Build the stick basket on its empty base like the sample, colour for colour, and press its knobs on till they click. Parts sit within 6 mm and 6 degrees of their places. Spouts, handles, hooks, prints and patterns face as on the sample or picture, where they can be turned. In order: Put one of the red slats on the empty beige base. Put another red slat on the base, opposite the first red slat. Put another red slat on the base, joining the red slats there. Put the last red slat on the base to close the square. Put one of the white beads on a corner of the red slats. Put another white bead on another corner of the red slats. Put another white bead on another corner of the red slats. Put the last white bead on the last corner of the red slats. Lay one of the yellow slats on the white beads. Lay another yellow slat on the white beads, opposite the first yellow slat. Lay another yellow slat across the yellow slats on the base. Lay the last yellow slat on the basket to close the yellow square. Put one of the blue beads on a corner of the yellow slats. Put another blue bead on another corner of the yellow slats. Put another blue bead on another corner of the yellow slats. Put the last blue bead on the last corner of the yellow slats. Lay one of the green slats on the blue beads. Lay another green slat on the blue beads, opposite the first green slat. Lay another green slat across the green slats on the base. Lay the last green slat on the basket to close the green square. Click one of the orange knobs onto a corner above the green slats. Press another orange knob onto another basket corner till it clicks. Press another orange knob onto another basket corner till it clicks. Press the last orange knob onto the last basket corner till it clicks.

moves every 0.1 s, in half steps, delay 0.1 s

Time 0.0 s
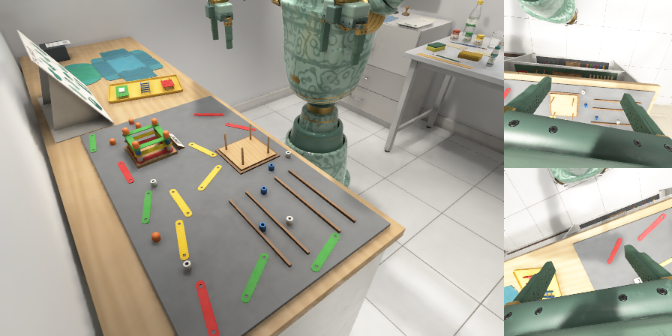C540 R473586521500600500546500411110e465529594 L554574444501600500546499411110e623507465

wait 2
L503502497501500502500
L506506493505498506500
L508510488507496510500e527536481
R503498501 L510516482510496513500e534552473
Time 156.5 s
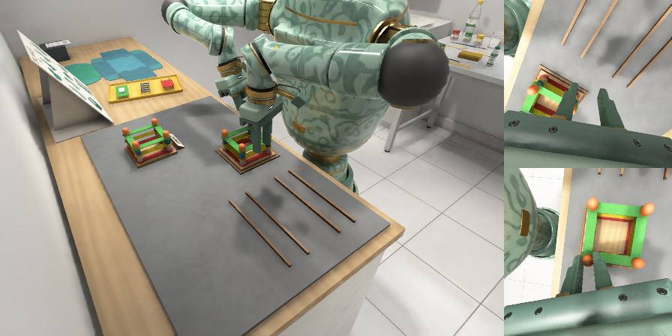C540 R496617446532593480446500416017e437559516 L503614400500600501443500418032e554547349

hold
hold
R501508502
R503516501
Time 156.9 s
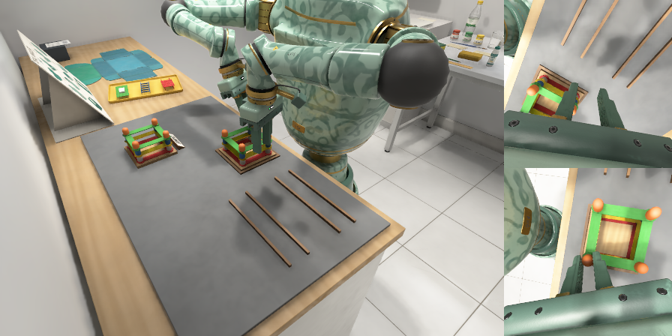C540 R496618446532593480446500416017e437560516 L503614400500600500443500418032e554547349

R504518500
R503516501
R500512500
R500508500500500500513
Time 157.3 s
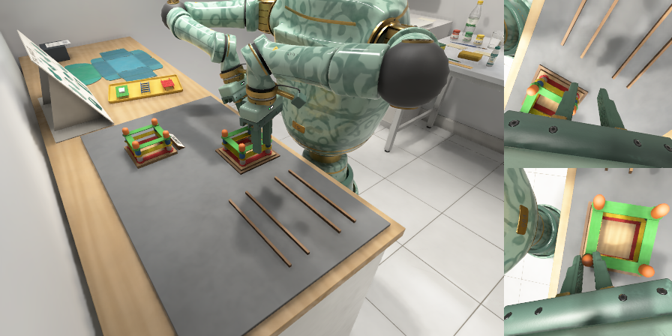C540 R496621446532593480446500416017e437562516 L503614400500600500443500418032e554547349

hold
hold
R501500502
R501496502501500502500
R500480500508500512500
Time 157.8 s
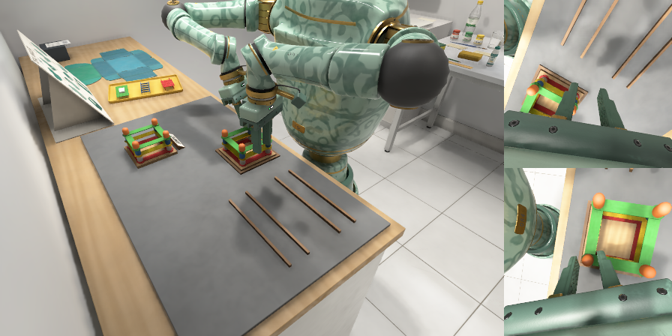C540 R496622446532593480446500416030e437562516 L503614400500600500443500418032e554547349

R500464500515502524500
R502472499518500529500
R502490499519500531500
R500502500520500530500
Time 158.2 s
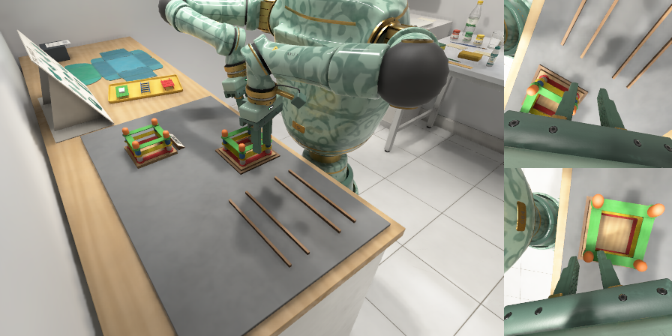C540 R496617446516598489446499416030e440551502 L503614400500600500443500418032e554547349

R501502502517500527500
R501500502510500517500
hold
hold
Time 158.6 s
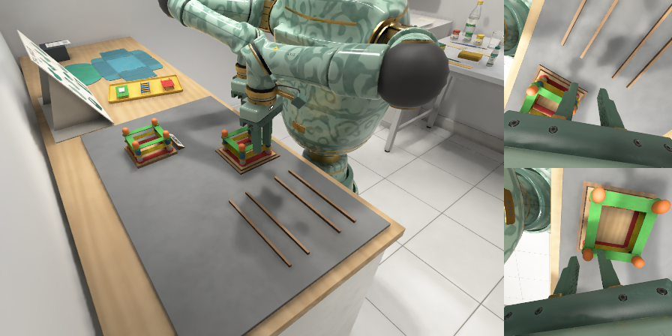C540 R496617446500600500446499416030e443545493 L503614400500600500443500418032e554547349

R500500500500500500470
R502500499
hold
hold
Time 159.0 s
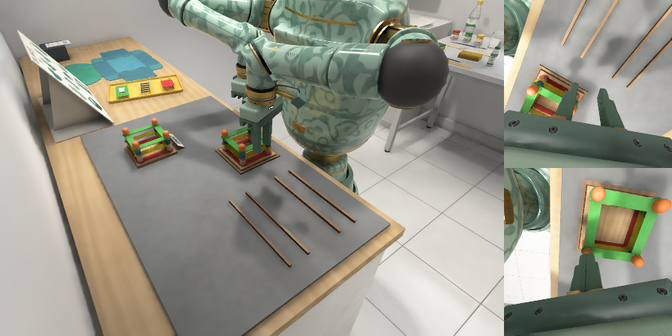C540 R496617446500600500446500416000e443545493 L503614400500600500443500418032e554547349

R501500502
R501508502
R503516501
R502518499
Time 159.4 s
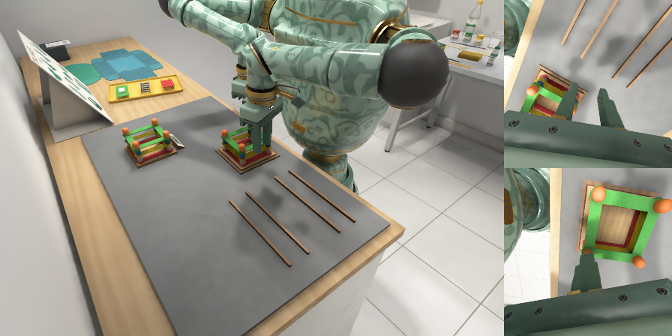C540 R496619446500600500446500416000e443546492 L503614400500600500443500418032e554547349

R500516500
R500518500
R501514502
R501498502
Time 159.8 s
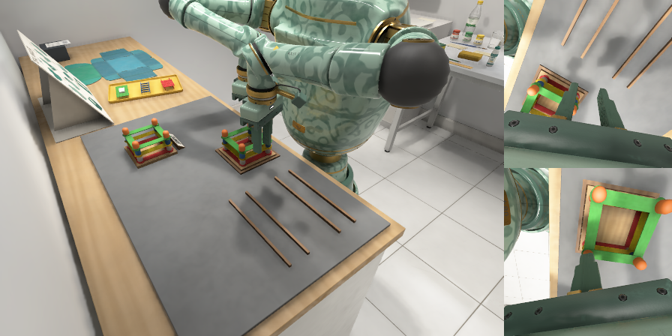C540 R496619446499600499446499416000e443547492 L503614400500600500443500418032e554547349

R501484502
R500482500
hold
hold
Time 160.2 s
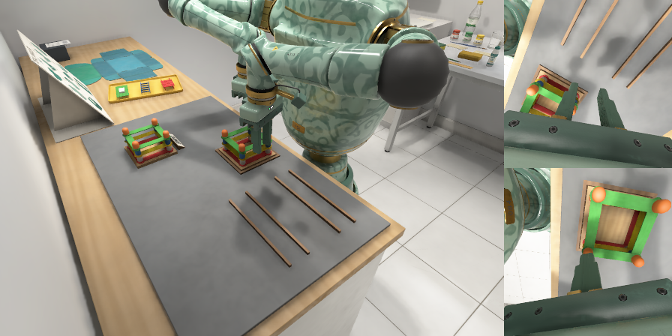C540 R496617446500600500446499416000e443545493 L503613400500600500443500418032e554547349

R500498500
hold
hold
R491482491500500500540 L513468485500500500513
R477466478500500500540 L521444473
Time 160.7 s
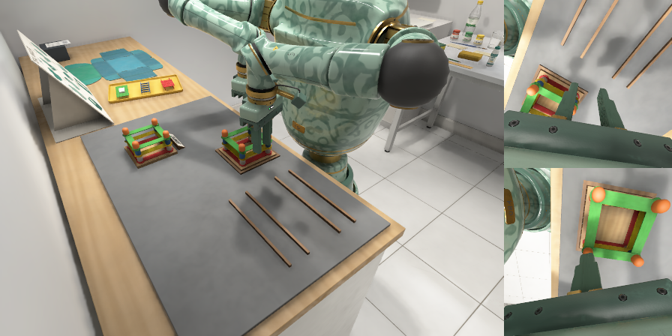C540 R496617446500600500446500416000e443544493 L504613400500600500443500418032e555545349

R458462460500500500533 L517454479
R442470450 L507484492
R431478446
R429482451
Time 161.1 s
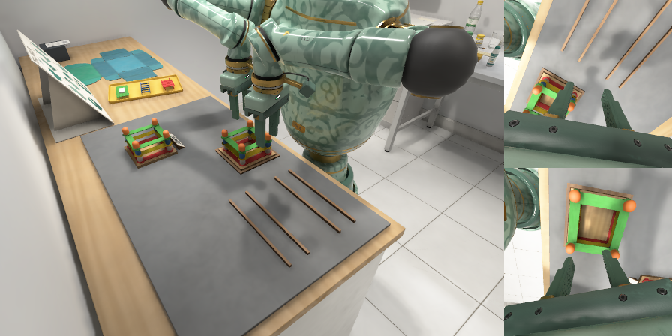C540 R486610437500600500446500416045e444541494 L506606396500600500443500418045e560542348

R433482478
R440484514
R465488553
R492494578
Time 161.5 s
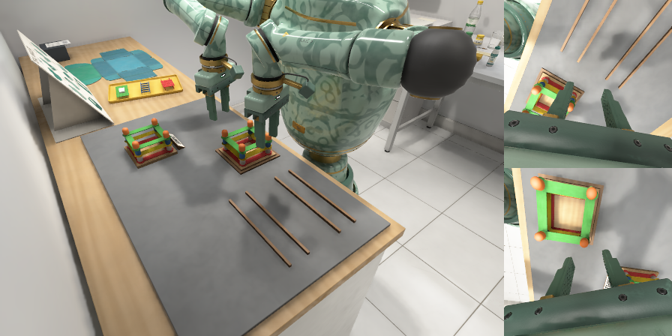C540 R473606435500600500446500416045e442539502 L506606396500600500443500418045e560542348

R511496587
R519498584
R519498570
R514500555
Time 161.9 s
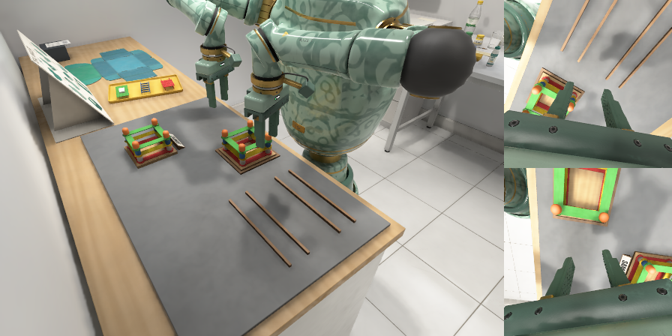C540 R475606452500600499446499416045e441539517 L506606396500600501443500418045e560542348

R508500532
hold
hold
hold
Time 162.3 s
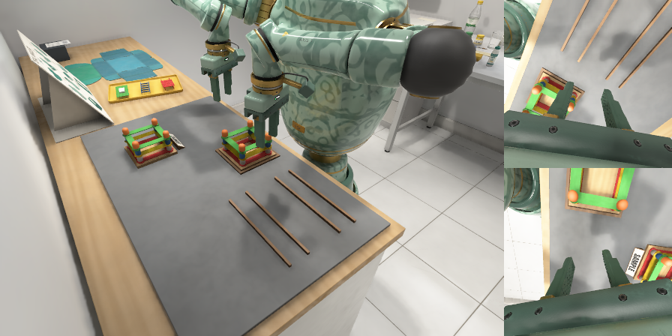C540 R476606458500600499446499416045e441539520 L506606396500600500443500418045e560542348

hold
hold
hold
hold
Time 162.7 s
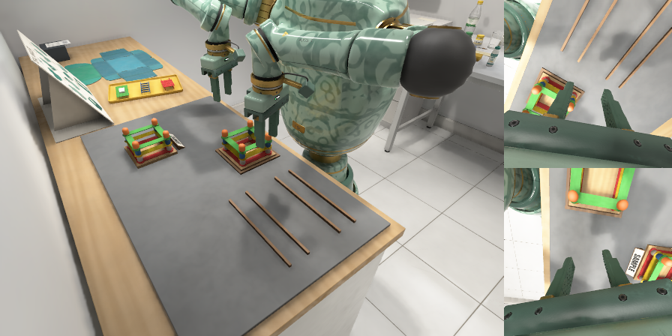C540 R476606458500600500446500416045e441539520 L506606396500600500443500418045e560542348

hold
hold
hold
hold
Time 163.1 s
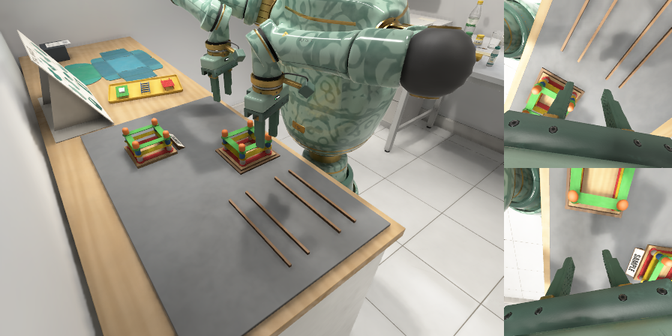C540 R476606458500600500446500416045e440539520 L506606396500600500443500418045e560542348

done
